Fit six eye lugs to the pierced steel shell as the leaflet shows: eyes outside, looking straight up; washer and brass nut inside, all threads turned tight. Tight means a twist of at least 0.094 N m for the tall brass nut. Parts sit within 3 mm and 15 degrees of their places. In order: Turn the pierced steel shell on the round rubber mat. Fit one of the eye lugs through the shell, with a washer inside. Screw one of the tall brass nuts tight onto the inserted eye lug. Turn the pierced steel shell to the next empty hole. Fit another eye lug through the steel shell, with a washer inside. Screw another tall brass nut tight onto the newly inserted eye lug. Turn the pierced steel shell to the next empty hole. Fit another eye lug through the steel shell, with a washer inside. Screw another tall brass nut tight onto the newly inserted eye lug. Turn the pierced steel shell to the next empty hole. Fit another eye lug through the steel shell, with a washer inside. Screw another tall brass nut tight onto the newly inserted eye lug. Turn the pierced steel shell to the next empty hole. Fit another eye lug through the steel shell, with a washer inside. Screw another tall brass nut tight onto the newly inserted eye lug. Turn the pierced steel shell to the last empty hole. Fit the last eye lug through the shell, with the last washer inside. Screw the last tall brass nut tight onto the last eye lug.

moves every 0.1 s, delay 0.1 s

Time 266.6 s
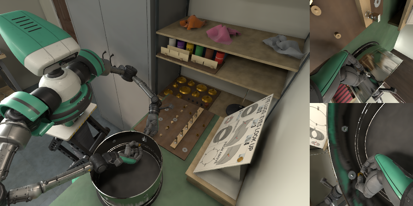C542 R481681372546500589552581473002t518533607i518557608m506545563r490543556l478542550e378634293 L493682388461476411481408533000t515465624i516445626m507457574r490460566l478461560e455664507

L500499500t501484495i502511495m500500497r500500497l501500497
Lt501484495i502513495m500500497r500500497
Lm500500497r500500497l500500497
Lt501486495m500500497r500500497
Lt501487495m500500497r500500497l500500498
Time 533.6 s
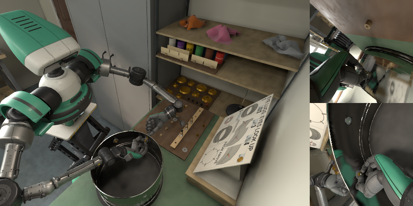C542 R488680378547500588544587477002t518534606i518557608m507543572r490540564l479539557e387638295 L495679386453500412568437463000t516463624i516447626m507456565r490458558l478459552e473648475

R500500500501500501500m500500497r500500497l500500498 L500501500480499465500t500491497i501508497r500499499
Rm500500497r500500497l500500498 L500500500480499465500t501489496i502509497m500500499l500499499e491500538
R500499501500500501500 L501500500482500467500t501488496i502510497m500500498r499499498
R500499500501500501500m500500497r500501497l500501498 L501500500485500473500t501487496i502512496
R501499500501500501500 L501500500489500480500t500487495
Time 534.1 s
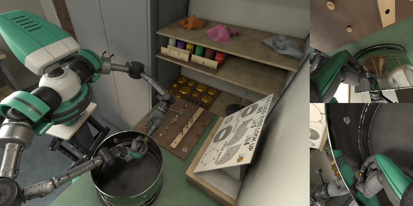C542 R487680378547500588542588478001t518534606i520558608m507544567r490540560l479539554e387638295 L495679386453500412518402490000t516462624i517447626m507455564r490457557l478458552e470649493

Rm500500497l500501498 L500500500493499488500t500491497i501507497l501500499
Rm500501498r500501498 Lt499493498i501505498l501500500
Lm500500501r500500501
Rm500501499r499501499l500501499 Ll501501501
Ri500491495r499502499 Lm499500502
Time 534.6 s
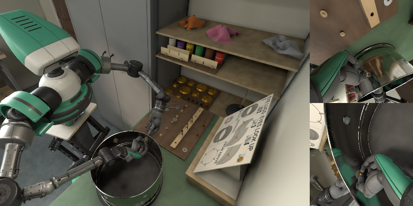C542 R488680378547500588542588478002t517534606i520558608m507544563r490542556l478540551e387638295 L495679386453500412498400501000t516463625i516447625m507456564r490457557l478458551e467650499

R500499501501500503500t502513494i502485491m500500501r500501500l500501500
R500499501503500507500t503520488i504479485m500500501
R500500501506500511500
R500499501509500515500t504521487i505478484m500500499
R500499501511500519500
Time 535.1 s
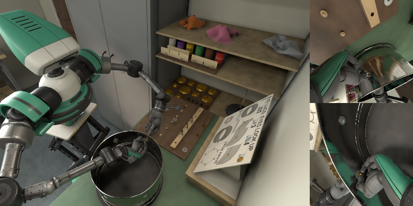C542 R487680378547500588531594483002t517534606i519557608m507545564r490543556l478542551e388637295 L495679386453500412499400501000t516463625i516447625m506455565r490457557l479459552e467650499

R500499501512500522500
R500499501513500524500
R500499501513500524500
R500498501513500523500e513501504
R501498501513499523500
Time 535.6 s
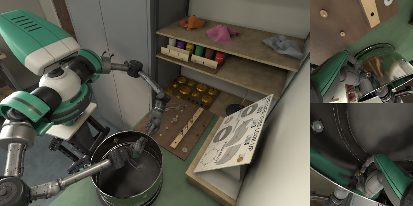C542 R487679378547500588492600504002t517534606i519557609m507545563r490543556l478542551e391638297 L495679386453500412499400501000t516463625i516447625m506455565r490457557l479459552e467650499

R501498501513499524500
R500498501513500524500 Lt498492497r500501501l500500501
R500498501513500524500
R500498502513500524500
R500498502513500523500
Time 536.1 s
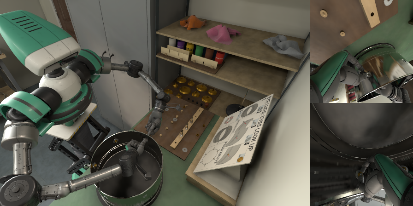C542 R487679378547500588452584525002t517534606i519557609m507545563r490543556l478542551e398640299 L495679386453500412499400501000t516463624i516447625m506455565r490458558l478459553e467650499

R500498502513500523500
R500499502512500522500e514504508
R501499502511500521500
R501499502509500517500
R500500502507500513500
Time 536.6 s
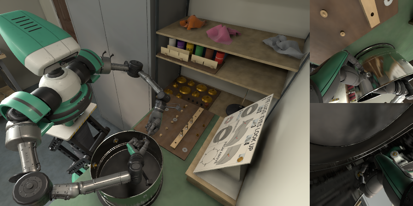C542 R488678378547500588425553539002t516534607i519558609m507545563r490543556l478542551e405642303 L495679386453500412499400501000t516463624i516447625m506455565r490458558l478459553e467650499

R500501502505500508500
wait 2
Rt504515492i503485490 Lt499495499i501504499
Rt501504498i501496498 Lt500499500i500501500
Rt500499500i500501500 Lt500501500i500499500
Rt500498500 Lt500501500i500499500
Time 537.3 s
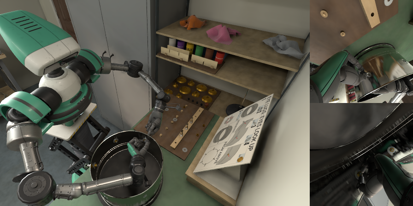C542 R487678378547499588421544542002t516534607i519557609m507545563r490543556l478542551e406644304 L495679386453500412499400501000t516464625i516446626m506455565r490458558l478459553e467650499

Rt500497500i499503500 Lt500502500i500498500
R500501500t500497500i499503500 Lt500502500i500497500
Rt501493500i499509500m500499503r500499502l500499501 L500499500t499507499i498491499m500500502r500500502l500500502
Rt501491500i499512499m500499506r500499504l500500503 Lt499509500i498488500m500499503r500502503l501502503
Rt501495500i499508499m500500507l500499503 Lt499507500i499490500m500501506r500503504l501502503
